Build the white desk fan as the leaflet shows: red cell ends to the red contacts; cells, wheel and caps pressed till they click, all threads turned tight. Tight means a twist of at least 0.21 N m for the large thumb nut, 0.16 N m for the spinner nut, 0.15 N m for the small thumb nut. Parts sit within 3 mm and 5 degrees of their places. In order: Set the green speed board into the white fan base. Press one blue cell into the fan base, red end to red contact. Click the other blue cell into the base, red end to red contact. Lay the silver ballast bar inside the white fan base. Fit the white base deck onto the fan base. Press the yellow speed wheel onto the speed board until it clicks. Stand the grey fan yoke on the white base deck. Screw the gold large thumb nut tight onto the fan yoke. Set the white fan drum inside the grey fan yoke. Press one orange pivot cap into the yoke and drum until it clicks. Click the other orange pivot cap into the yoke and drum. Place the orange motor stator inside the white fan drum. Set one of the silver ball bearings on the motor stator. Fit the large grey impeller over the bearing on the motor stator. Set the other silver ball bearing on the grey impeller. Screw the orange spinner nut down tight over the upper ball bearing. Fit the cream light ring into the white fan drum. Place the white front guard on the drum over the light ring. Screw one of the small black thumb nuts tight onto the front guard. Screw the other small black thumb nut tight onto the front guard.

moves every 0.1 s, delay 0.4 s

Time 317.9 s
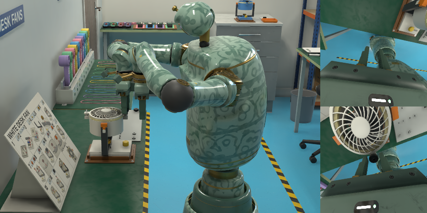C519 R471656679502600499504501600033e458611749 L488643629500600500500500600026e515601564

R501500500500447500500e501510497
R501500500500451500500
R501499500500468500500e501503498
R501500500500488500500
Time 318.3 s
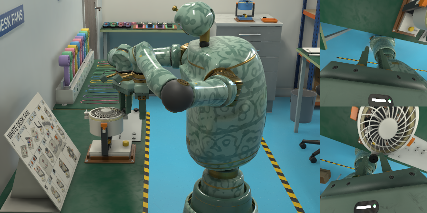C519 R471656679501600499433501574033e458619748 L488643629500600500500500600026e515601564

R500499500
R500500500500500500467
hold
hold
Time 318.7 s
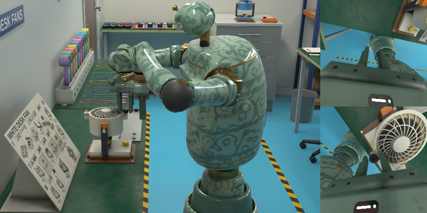C519 R471656678501600499403502526033e459623746 L488643629500600500500500600026e516601564

hold
R500500500500502500500
R500500500500508500500
R500501500500517500500
R500501500500533500500
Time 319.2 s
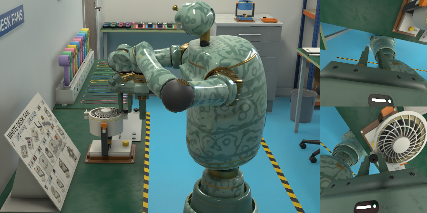C519 R471656678501600500403502526024e459622746 L488643629500600500500500600026e516601564

R500501501500547500500
R500501501500553500500e500480504
R500500500500554500500
R500500500500554500500
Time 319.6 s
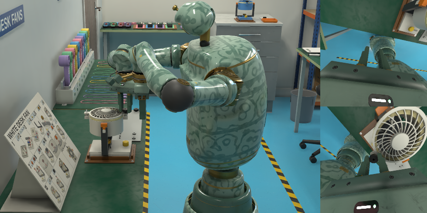C519 R471656678501600499409501542024e458621747 L488642629500600500500500600026e516601564

R500500500500554500500
R500500500500554500500
R500500500500554500500e503479501
R500499500501554500500
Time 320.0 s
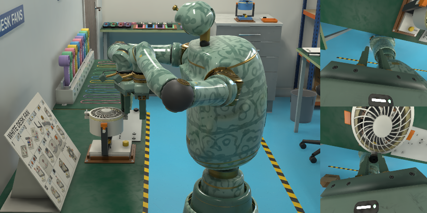C519 R471656678501600499464501593024e458612749 L488643629500600500500500600026e516601564

R500499500501554500500
R500500500500554500500
R500500499500553500500
R500500499500553500500
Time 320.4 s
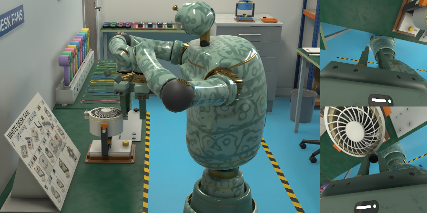C519 R471657679501600499542501591024e459603751 L488643629500600500500500600026e516601564

R500500499500554500500
R500500499500554500500
R499499499500553500500
R499499499500554501500
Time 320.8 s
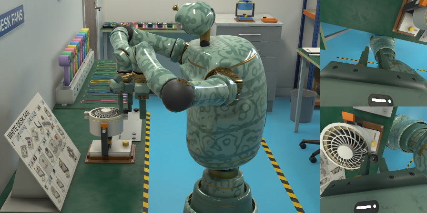C519 R471656679501600499590499543024e462593750 L488642629500600500500500600026e516601564

R499500499500554501500
R499500499500554501500
R499499499500554500500
R499499499500553500500
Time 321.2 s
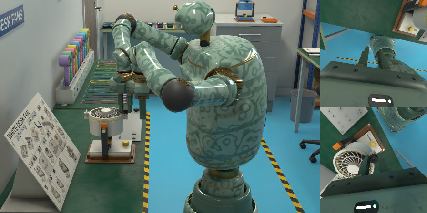C519 R471656679502600499590498457024e465583749 L488643629500600500500500600026e516601564

R499500499500554501500
R499500499500554501500e511486492
R499500500500554500500e505495496
R500500500500554500500
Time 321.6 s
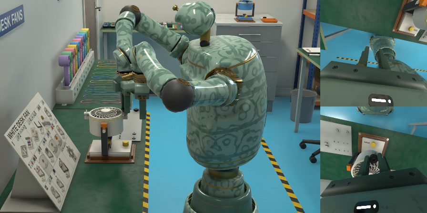C519 R471656679502600499543498410024e471573746 L488642629500600500500500600026e516601564

R500500500500553500500e514484489
R500500500500554501500
R500500500500550501500
R500499500500531501500
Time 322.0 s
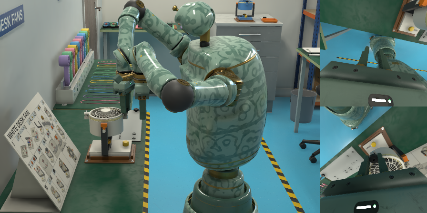C519 R471656679502600499456500410024e475567742 L488643629500600500500500600026e515601564

R500499500500512501500
hold
hold
R500499500500500501510
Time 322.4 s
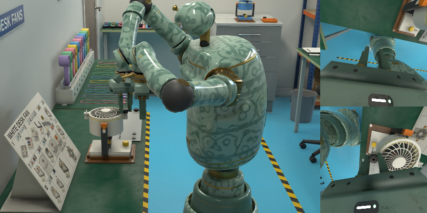C519 R471657678502600499407501463024e482560737 L488643629500600500500500600026e516601564

R500499500500500501509
hold
hold
R501500500500498500500
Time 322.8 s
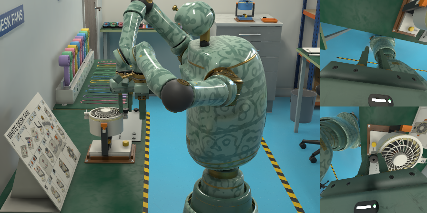C519 R471657678502600499405501467024e483559736 L488643629500600500500500600026e515601564

R501499500500492500500
R500499500500483500500
R500499501500466500500
R500500501500451500500
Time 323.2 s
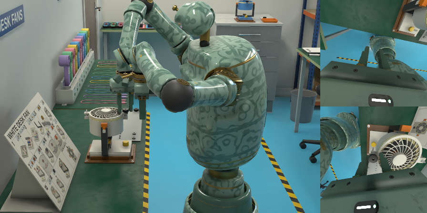C519 R471657678501600499405501467033e484558736 L488643629500600500500500600026e516601564

R500500501500445500500
R501500500500444500500
R501500500500444500500
R500500500500444500500
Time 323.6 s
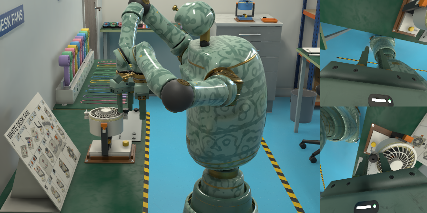C519 R471656678501600499424500436033e480561739 L488643629500600500500500600026e516601564

R500500500500444500500
R501500500501443500500
R501500500501444501500
R500500500500444500500
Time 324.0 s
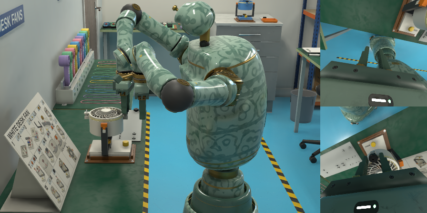C519 R471656678501600499495499400033e472571745 L488643629500600500500500600026e516601564

R500500501500444500500
R501500501500444500500
R501500500500444500500
R501500500500443500500
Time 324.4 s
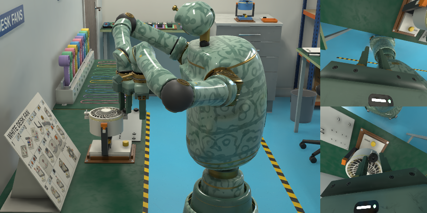C519 R471656678501600499571499429033e466582748 L488643629500600500500500600026e516601564

R501500500500443500500
R501500500500444501500
R501500500500444501500
R500500500501444500500
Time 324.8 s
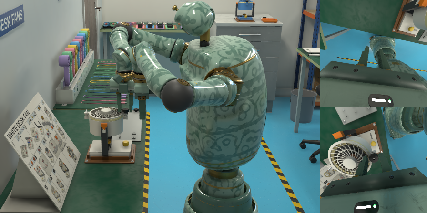C519 R471656679501600499600499494033e462592750 L488643629500600500500500600026e516601564

R500500500501443500500e496526497
R501500500500443500500
R501500500500443500500
R501500500500443500500
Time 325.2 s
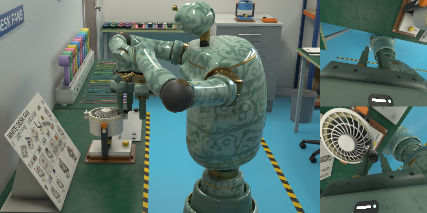C519 R471656679501600499564500577033e460602750 L488643629500600500500500600026e516601564

R501500500500444500500e500525495
R501500500500443500500
R500500500500444501500e501516496
R501500500500447500500e500505499
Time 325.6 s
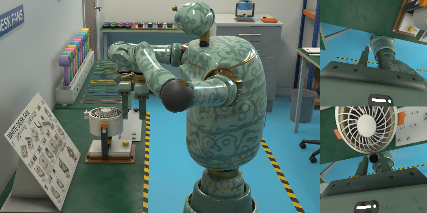C519 R471656679501600499497501600033e458612749 L488643629500600500500500600026e515601564

R501500500500466500500
R500500500
hold
R500499500500500500467
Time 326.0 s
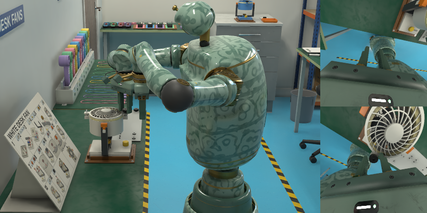C519 R471656679501600499424501565033e458621747 L488643629500600500500500600026e516601564

hold
hold
hold
R501500500500502500500
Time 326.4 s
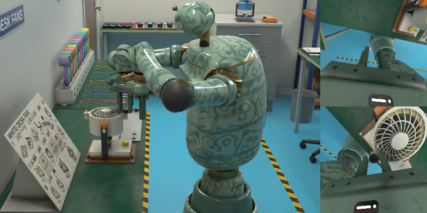C519 R471656678501600499408501539030e458621747 L488643629500600500500500600026e516601564

R501501500500508500500
R501501500500518500500
R500501500500534500500
R500501501500549500500
R500500501500555500500
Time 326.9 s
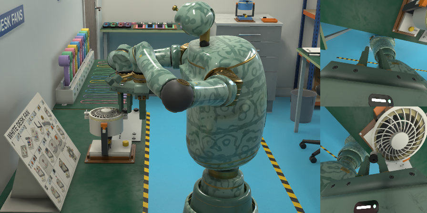C519 R471656678501600499409501541024e458621747 L488643629500600500500500600026e516601564

R500500500500556500500
R500499500500556500500e502477502
R500499500500556500500
R500499500500557500500
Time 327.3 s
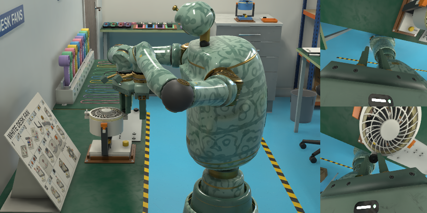C519 R471657678501600499444501583024e458615748 L488643629500600500500500600026e516601564

R500499500500557500500
R500499500501557500500
R500499500501557500500
R500500500500556500500e506478499
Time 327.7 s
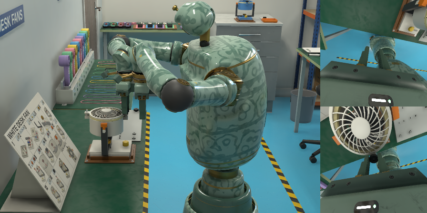C519 R471657678502600499523501597023e459605750 L488643629500600500500500600026e516601564

R500500499500557500500
R500500499500557500500
R499500499500556501500
R499500499500557501500
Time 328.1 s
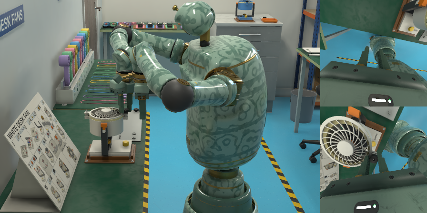C519 R471657679502600499583499556023e461594750 L488643629500600500500500600026e516601564

R499499499500557500500
R499499499500557500500
R499500499500557501500
R499500499500556501500
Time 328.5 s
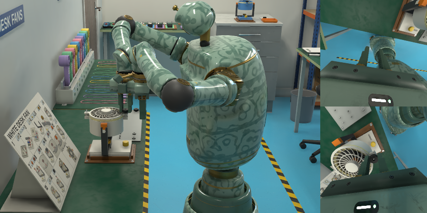C519 R471657679501600499594498467023e465584749 L488642629500600500500500600026e516601564

R499500499500556501500
R499499499500557500500e512484491
R499500500500557500500e506493496
R499500500500557501500
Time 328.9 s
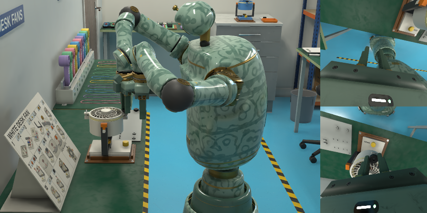C519 R471657679502600499539499408023e470574746 L488642629500600500500500600026e516601564

R499500500500556501500
R500500500500557501500
R500500500500553500500
R500499500500534501500
